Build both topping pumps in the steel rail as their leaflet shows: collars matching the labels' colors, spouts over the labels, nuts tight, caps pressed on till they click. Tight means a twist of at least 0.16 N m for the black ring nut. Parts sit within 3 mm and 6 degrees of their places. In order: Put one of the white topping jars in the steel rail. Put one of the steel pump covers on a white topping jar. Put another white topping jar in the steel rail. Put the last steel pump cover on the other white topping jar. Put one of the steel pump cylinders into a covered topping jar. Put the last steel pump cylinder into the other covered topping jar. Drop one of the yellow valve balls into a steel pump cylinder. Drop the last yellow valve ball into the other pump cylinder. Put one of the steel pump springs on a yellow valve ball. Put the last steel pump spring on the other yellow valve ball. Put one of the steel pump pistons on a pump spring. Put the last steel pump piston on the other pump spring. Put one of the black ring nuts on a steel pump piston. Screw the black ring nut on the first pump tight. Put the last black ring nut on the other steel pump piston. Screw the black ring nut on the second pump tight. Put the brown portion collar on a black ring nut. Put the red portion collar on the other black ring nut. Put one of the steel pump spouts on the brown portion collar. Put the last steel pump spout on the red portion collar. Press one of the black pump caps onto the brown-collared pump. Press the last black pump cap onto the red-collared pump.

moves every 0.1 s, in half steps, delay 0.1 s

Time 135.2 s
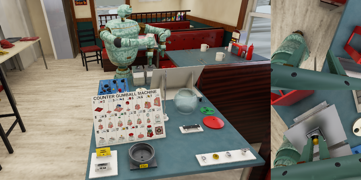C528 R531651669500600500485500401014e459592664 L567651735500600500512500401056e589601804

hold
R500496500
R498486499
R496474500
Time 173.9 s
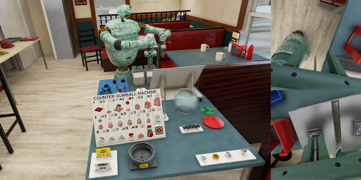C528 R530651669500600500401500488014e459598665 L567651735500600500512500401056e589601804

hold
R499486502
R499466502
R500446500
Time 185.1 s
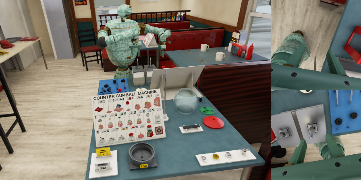C528 R495627665500600500402500482058e425586651 L567651735500600500512500401056e589601804

R437516480500422500500
R422524477500414500500
R410530474500410500500
R406532472500410500500
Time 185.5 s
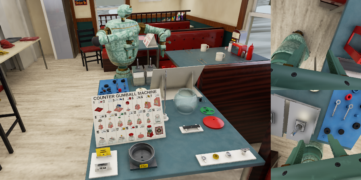C528 R482630661500600500424500435058e411584650 L567651735500600500512500401056e589601804

R404532473500408500500
R405532474499408502500
R408530473499408502500
R408532473500408500500
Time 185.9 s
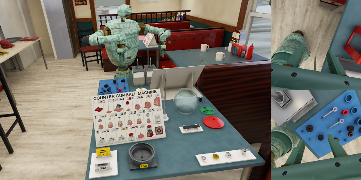C528 R464636656501600500472500404058e390584654 L567651735500600500512500401056e589601804

R413532474500408500500
R422534477500410500500
R434534480499410502500
R444534484499408502500
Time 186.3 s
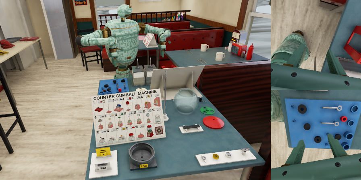C528 R444643650501600500544500410058e373584662 L567651735500600500512500401056e589601804

R448538484497414501500
R447548483498426499500
R444568484500450500500
R444594484
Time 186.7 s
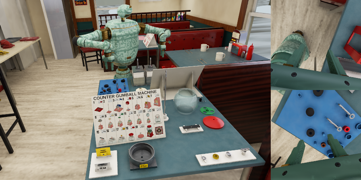C528 R434651647500600500584500446058e365586669 L567651735500600500512500401056e589601804

R453606485
R467608489
R482592496
R494568499
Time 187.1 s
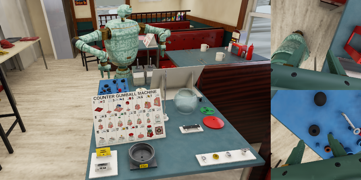C528 R422673643500600501592500461058e363589671 L567651735500600500512500401056e589601804

R498542499498500499500
R500516500
hold
hold
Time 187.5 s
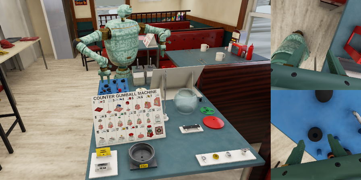C528 R421683643500600500592500461058e365592669 L567651735500600500512500401056e589601804

hold
R501518503
R499538506
R499542506
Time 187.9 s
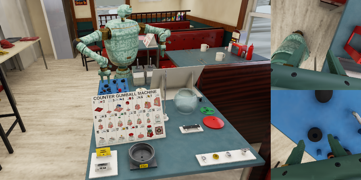C528 R421683643500600500592500461058e365592669 L567651735500600500512500401056e589601804

R499530502
R499516502
R500506500
hold
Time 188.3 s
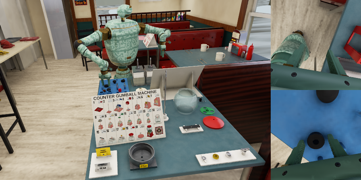C528 R421691644500600500592500461058e367595667 L567651735500600500512500401056e589601804

R500498500500500500460
R499498502500500500460
R499498502500500500460
hold
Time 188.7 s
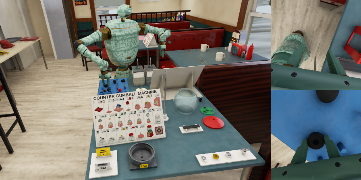C528 R421691644500600500592500461041e367595667 L567651735500600500512500401056e589601804

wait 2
R500486500
R503472499
R514458500500496500500
R532450498500492500500
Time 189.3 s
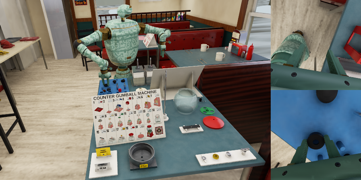C528 R421689644500600500592500461041e366594668 L567651735500600500512500401056e589601804

R561446496500484500500e529488476
R590444495500476500500
R607442494499472502500
R610442498502472501500
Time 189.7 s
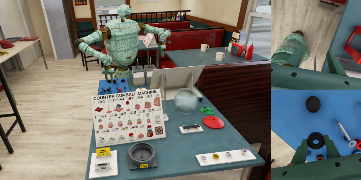C528 R433678643501600500596499471041e372591664 L567651735500600500512500401056e589601804

R612440499500470500500
R613438504500470500500
R611438510500470500500
R611438515500470500500
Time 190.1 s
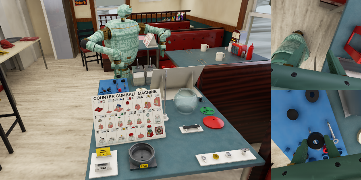C528 R457666642500600500600500492041e389589655 L567651735500600500512500401056e589601804

R610438519498470499500
R607438524498470499500
R607436529500470500500
R604438534501470498500
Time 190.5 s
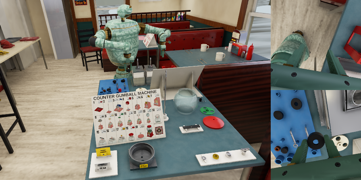C528 R480653646500600500599500514041e410584650 L567651735500600500512500401056e589601804

R605438539501470498500
R602440545498470499500
R601438549498470499500
R598440554500472500500
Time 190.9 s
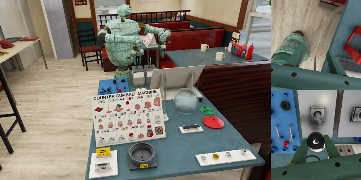C528 R499642652500600500595500532041e431577652 L567651735500600500512500401056e589601804

R594444554500472500500
R588448552498474499500
R571462544499476497500
R554482534501482498500
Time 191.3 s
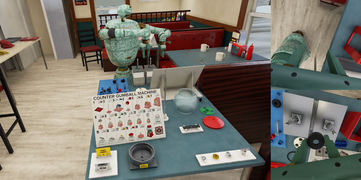C528 R522628664499600500585501553041e450569660 L567651735500600500512500401056e589601804

R531506519501490498500
R515522510
R505520503
hold
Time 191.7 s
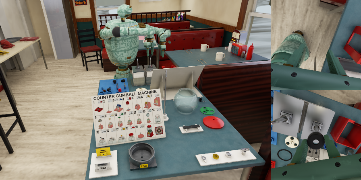C528 R530628669500600500580500560041e458570664 L567651735500600500512500401056e589601804

hold
hold
R499510502500494500500
R498522503500488500500
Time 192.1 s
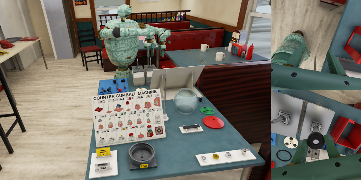C528 R530630669500600500580500560041e458570664 L567651735500600500512500401056e589601804

R499534502500482500500
R500538500500478500500
R500538500500480500500
R499536502498484499500
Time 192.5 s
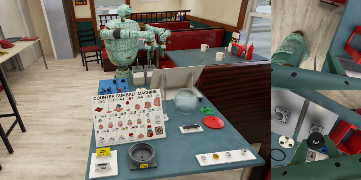C528 R530636669500600500572500569041e459574664 L567651735500600500512500401056e589601804

R499538502
R497542501500498500500
R500542500
R500536500
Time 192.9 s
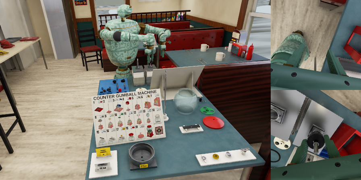C528 R530646670500600500567500574041e459578664 L567651735500600500512500401056e589601804

R500526500
R499518502
hold
hold
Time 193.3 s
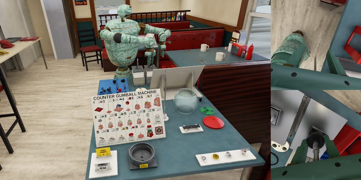C528 R530651670500600500567500574041e460582664 L567651735500600500512500401056e589601804

hold
R500500500500534500500
R500502500500570500500
R500502500500600500500e497520498
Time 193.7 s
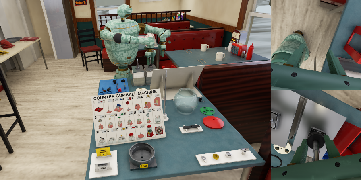C528 R530651670500600500578500562041e460582664 L567651735500600500512500401056e589601804

R500500500500614500500
R500500500501620498500
R500500500501620498500
R498500499500620500500
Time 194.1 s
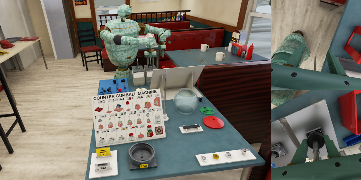C528 R530651669500600500599500485041e459586664 L567651735500600500512500401056e589601804

R498500499500622500500
R500498500500622500500e499524502
R500498500502622501500
R499498502502622501500
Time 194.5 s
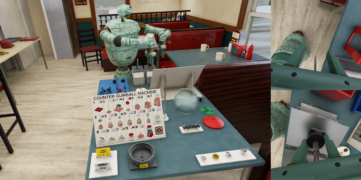C528 R531652669500600500552500415041e459590663 L567651735500600500512500401056e589601804

R499498502500624500500
R499498502500622500500
R499498502501622498500e501528503
R499498502501620498500
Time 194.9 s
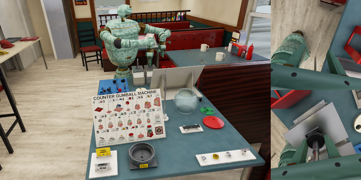C528 R530652669500600500467500406041e459594664 L567651735500600500512500401056e589601804

R499498502501622498500
R499498502502622501500
R499498502502622501500e502508504
R501498503502622501500e502500501
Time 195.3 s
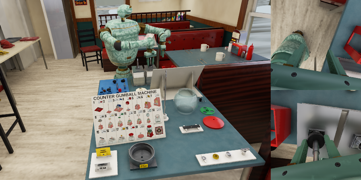C528 R530652669500600500406500466041e459599665 L567651735500600500512500401056e589601804

R501498503500624500500e500496500
R502498501500624500500e500498500
R502498501501618498500e498500499
R500498500501604498500e498498499
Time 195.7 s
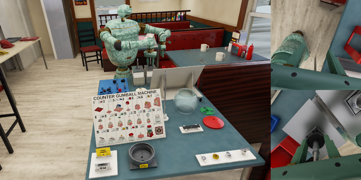C528 R530652669500600500409500541041e459599665 L567651735500600500512500401056e589601804

R500498500501580498510
R500498500500546500507
R499498502500518500500
hold
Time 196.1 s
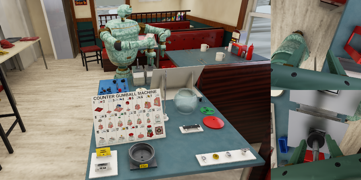C528 R531652669500600500448500585048e459599665 L567651735500600500512500401056e589600804

R497500501500494500500
R498500499500464500500
R500500500500432500500
R499498502500404500500
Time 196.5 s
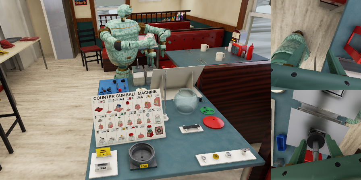C528 R530652669500600500435500576048e459599665 L567651735500600500512500401056e589601804

R499498502498386499500
R500498500498380499500
R500498500498376499500
R499498502500378500500
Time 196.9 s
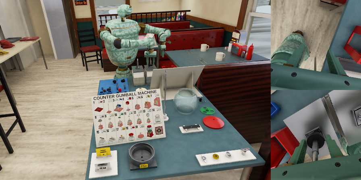C528 R531652669500600500401500516048e459594664 L567651735500600500512500401056e589601804

R497500501500378500500
R498498499500378500500
R500498500500378500500
R500498500498376499500
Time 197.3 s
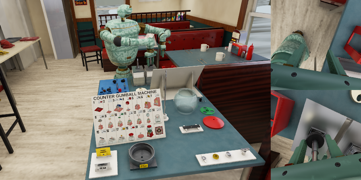C528 R530652669500600500433500426048e459589664 L567651735500600500512500401056e589601804

R499500502498376499500
R499498502500376500500
R499498502500378500500
R500498500500380500500
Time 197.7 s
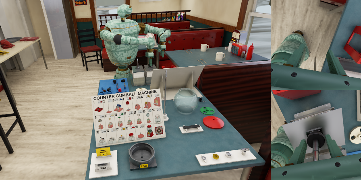C528 R530652669500600500505500400048e460585664 L567651735500600500512500401056e589601804

R499500502500378500500
R499498502500378500500
R498500499500376500500e500494500
R498498499500378500500
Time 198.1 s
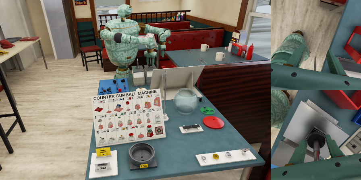C528 R531652669500600500586500449048e460582664 L567651735500600500512500401056e589601804

R498500499500378500500
R499498502500378500500
R499498502500380500500
R500498500498396499500
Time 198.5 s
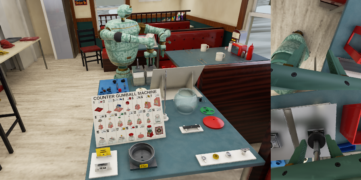C528 R530652669500600500594500534048e460580664 L567651735500600500512500401056e589601804

R500498500500420500460
R499500502500454500460
R500500500500484500460
hold
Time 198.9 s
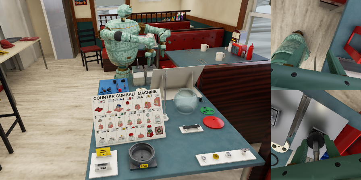C528 R531652669500600500567500574041e461578665 L567651735500600500512500401056e589601804

hold
hold
R497500501500534500500
R497500501500572500500
R497500501500600500500
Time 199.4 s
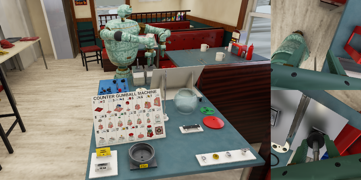C528 R531652669500600500573500568041e461578665 L567651735500600500512500401056e589601804

R497500501500614500500
R497500501501620498500
R497500501501622498500e494520494
R498500499502622501500
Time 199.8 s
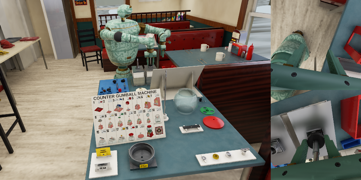C528 R531652669500600500600500497041e460580664 L567651735500600500512500401056e589601804

R498500499502622501500
R497500501500624500500
R497500501500622500500
R497500501500622500500
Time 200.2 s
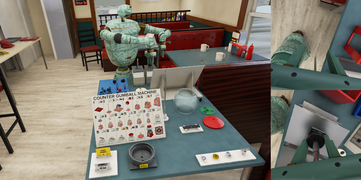C528 R530652669500600500561500421041e460583664 L567651735500600500512500401056e589601804

R499500502500622500500
R499500502500622500500
R499500502500624500500e494524499
R499500502501624498500
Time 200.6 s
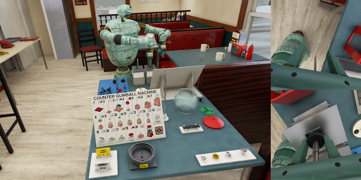C528 R530652669500600500478500403041e459586664 L567651735500600500512500401056e589601804

R499500502501622498500
R499498502502624501500
R499498502502622501500
R499498502500622500500
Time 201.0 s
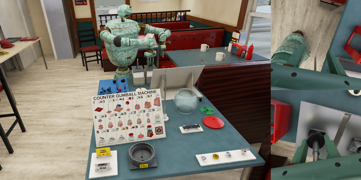C528 R530652669500600500416500446041e459591664 L567651735500600500512500401056e589601804

R499498502500622500500
R499498502501624498500
R499498502501620498500e498528503
R499498502500602500500
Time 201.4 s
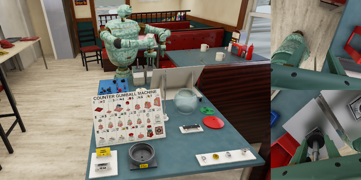C528 R530652669500600500409500542041e459595664 L567651735500600500512500401056e589601804

R499498502502580501510
R500498500500546500507
R500498500500512500500
R499500502500468500500
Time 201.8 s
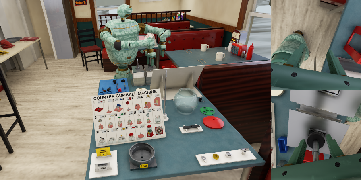C528 R530652669500600500445500584050e459598665 L567651735500600500512500401056e589601804

R499500502500430500500
R500498500500402500500
R500500500500386500500
R499498502498378499500
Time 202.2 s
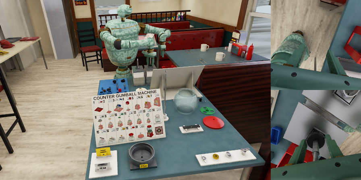C528 R530652669500600500423500564048e459596664 L567651735500600500512500401056e589601804

R497498501500378500500
R498498499500376500500
R500500500500378500500
R499500502500378500500e503488499
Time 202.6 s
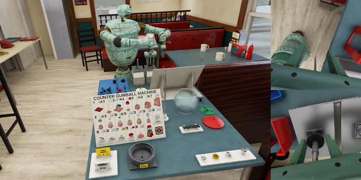C528 R530652669500600500404500472048e459591664 L567651735500600500512500401056e589601804

R499498502500378500500
R499498502500378500500
R500498500499378497500
R500498500501378498500
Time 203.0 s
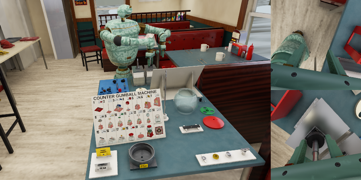C528 R530652669499600500461500408048e459587664 L567651735500600500512500401056e589601804

R497500501500378500500
R499498502500376500500
R499500502500376500500
R500498500500378500500
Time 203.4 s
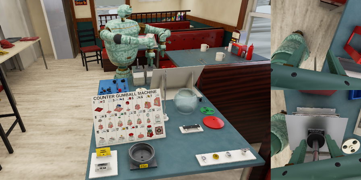C528 R530652669500600500547500412048e460584664 L567651735500600500512500401056e589601804

R500498500498378499500
R500498500498378499500
R497500501500378500500
R499500502500378500500
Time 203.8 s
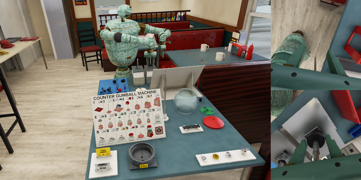C528 R530652669500600500598500480048e460580664 L567651735500600500512500401056e589601804

R500498500500380500500
R500498500500396500500
R498498499500420500460
R499498502500454500460
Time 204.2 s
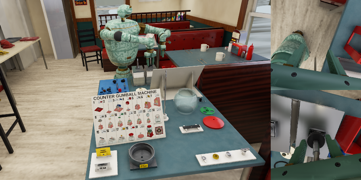C528 R530652669500600500581500559048e461578665 L567651735500600500512500401056e589601804

R499498502499482502460
R499500502499498502490
R498500499500500500490
R498500499500500500490
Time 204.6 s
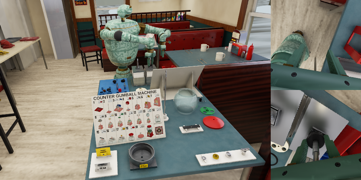C528 R530652669500600500567500574041e461578665 L567651735500600500512500401056e589601804

hold
hold
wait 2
R499500502500536500500
R499500502500572500500e495512497
